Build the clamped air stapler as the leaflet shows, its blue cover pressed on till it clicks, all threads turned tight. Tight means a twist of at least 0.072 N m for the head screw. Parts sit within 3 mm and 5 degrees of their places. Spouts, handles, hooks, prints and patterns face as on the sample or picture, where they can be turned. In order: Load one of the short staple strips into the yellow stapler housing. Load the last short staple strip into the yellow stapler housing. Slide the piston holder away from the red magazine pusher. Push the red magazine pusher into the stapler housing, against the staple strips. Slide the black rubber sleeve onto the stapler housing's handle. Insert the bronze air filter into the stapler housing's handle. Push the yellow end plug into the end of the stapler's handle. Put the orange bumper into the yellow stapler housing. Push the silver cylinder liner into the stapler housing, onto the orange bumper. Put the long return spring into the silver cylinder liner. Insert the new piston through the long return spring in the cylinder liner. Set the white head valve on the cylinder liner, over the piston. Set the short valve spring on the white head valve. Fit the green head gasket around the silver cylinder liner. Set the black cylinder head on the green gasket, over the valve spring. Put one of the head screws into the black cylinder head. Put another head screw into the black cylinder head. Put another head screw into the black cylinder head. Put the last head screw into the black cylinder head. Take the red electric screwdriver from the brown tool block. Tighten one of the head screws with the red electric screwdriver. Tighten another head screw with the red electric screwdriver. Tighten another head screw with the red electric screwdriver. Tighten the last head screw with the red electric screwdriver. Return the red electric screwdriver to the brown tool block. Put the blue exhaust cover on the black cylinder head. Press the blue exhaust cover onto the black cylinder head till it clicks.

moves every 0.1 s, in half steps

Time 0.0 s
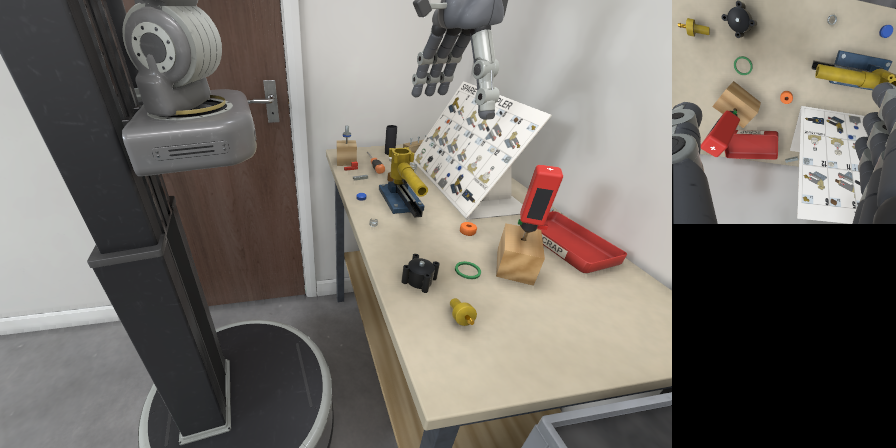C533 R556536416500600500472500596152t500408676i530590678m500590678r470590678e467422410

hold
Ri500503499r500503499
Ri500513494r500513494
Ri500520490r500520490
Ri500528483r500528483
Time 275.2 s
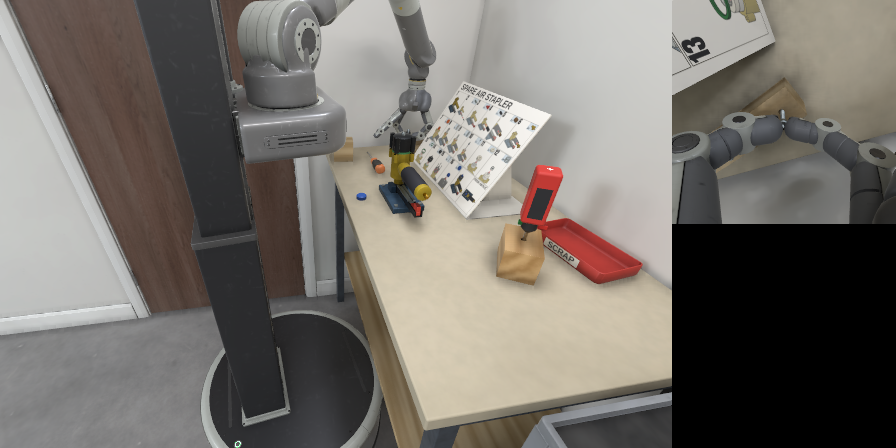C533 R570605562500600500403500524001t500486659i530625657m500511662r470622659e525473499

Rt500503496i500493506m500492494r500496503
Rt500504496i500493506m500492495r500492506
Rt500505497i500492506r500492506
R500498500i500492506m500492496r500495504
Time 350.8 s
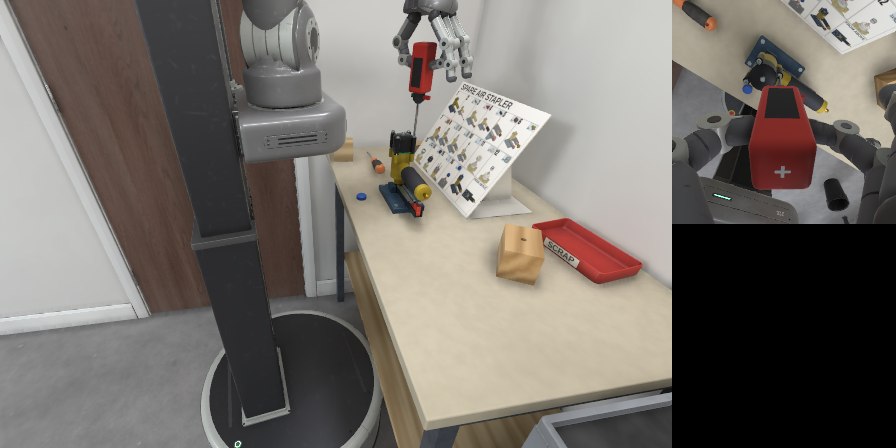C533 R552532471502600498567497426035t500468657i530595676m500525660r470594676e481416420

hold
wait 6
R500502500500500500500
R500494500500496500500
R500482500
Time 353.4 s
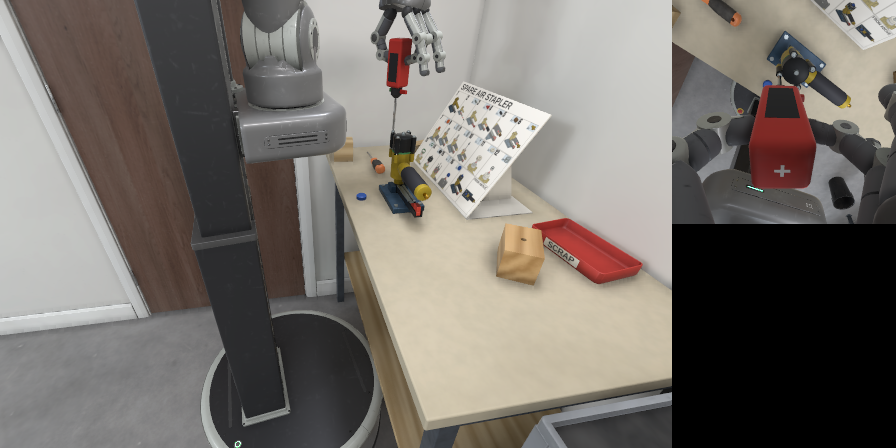C533 R540530480502600498567497426034t500468657i530595676m500525660r470594676e480417415

R500508500
R500512500
R499516498
hold
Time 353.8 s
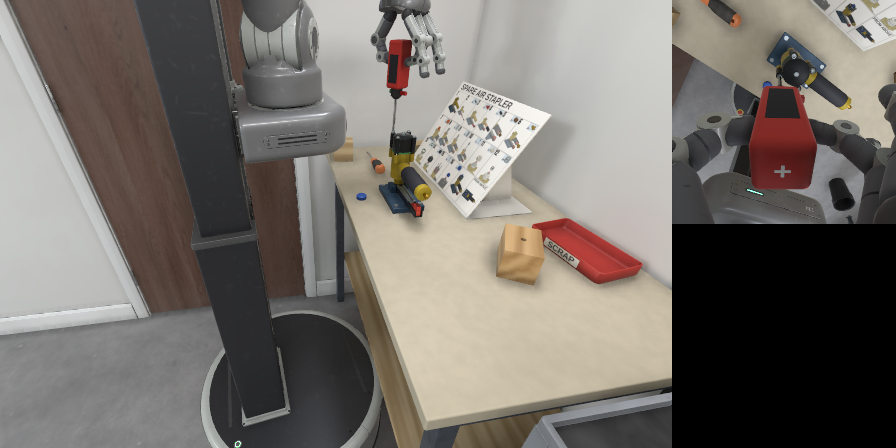C533 R540531480503600498567497426035t500468657i530595676m500525659r470594676e480417416

R499516498
hold
hold
hold
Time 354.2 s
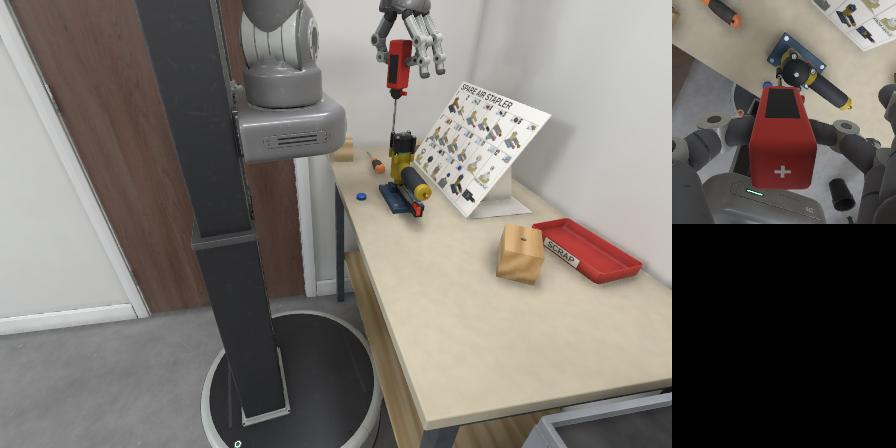C533 R540531480503600498567497426035t500468657i530595676m500525659r470594676e480417416

hold
hold
hold
R497514499
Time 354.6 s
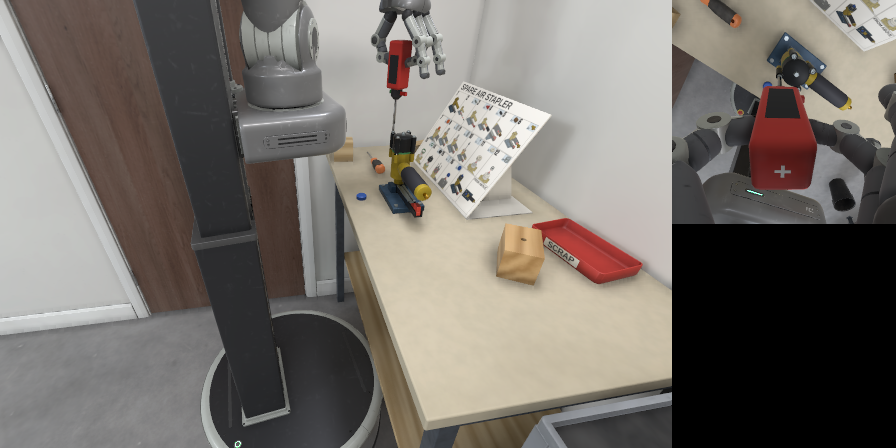C533 R540532480503600498567497426035t500468657i530595676m500525659r470594676e480417416

hold
hold
hold
hold
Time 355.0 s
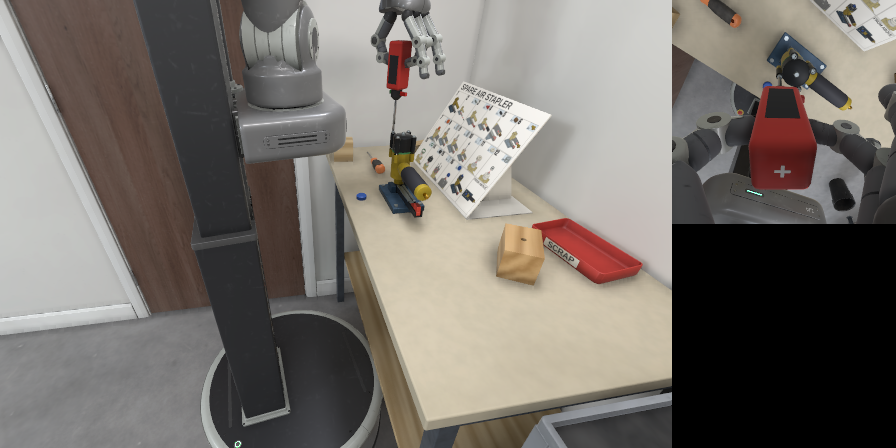C533 R540532480503600498567497426035t500468657i530595676m500525659r470594676e480417416

hold
hold
hold
hold
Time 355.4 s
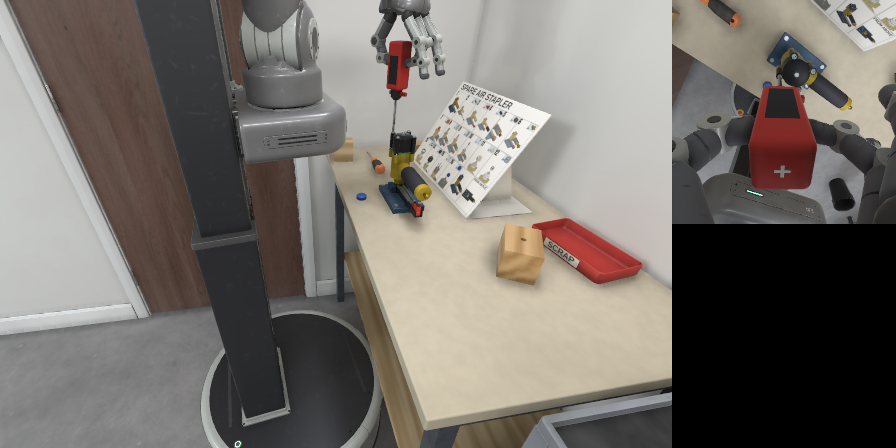C533 R540532480503600498567497426035t500468657i530595676m500525659r470594676e480417416

hold
hold
hold
hold
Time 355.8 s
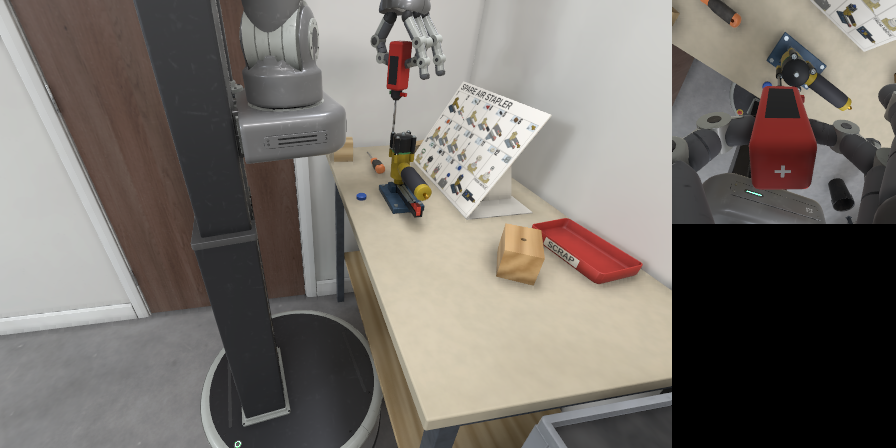C533 R540532480503600498567497426035t500468657i530595676m500525659r470594676e480417416

hold
hold
hold
hold
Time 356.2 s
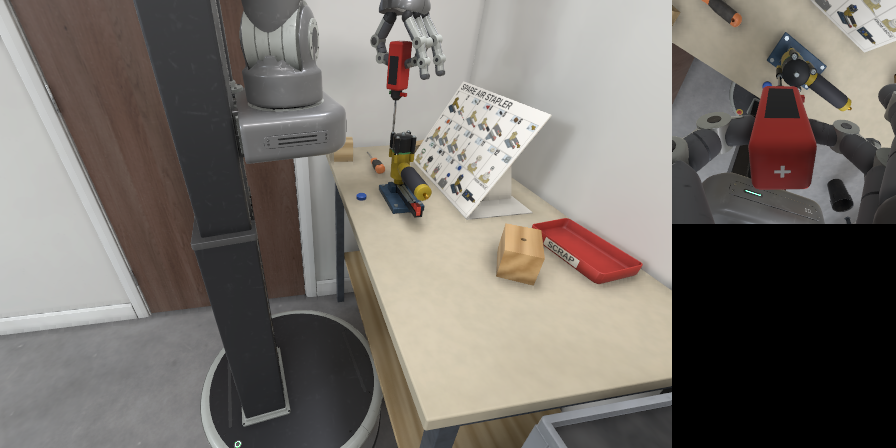C533 R540532480503600498568497427035t500468657i530595676m500525659r470594676e480417416

R497502499500500500500
R499494498500496500500
R500478496500496500500
R504462490500498500500
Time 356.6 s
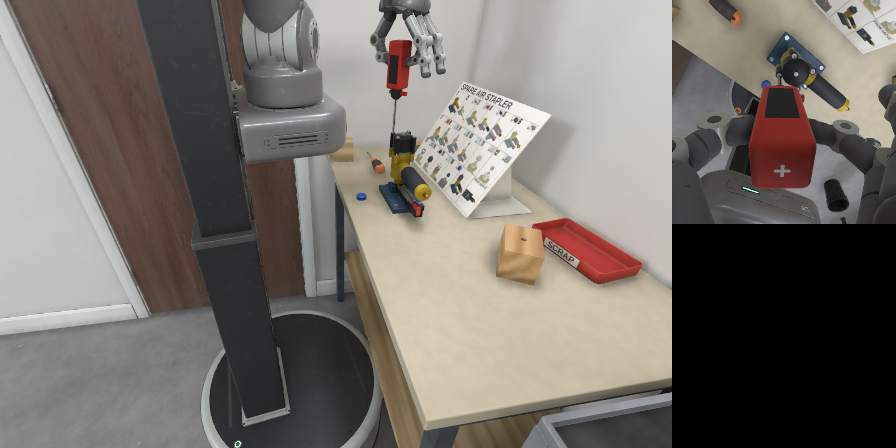C533 R540530480503600498570497428034t500468657i530595676m500525660r470594676e480417414

R521464466500494500500e499504466
R539474441500490500500e499504466
R552488425500488500500e497504471
R555498418498488501500e496504484
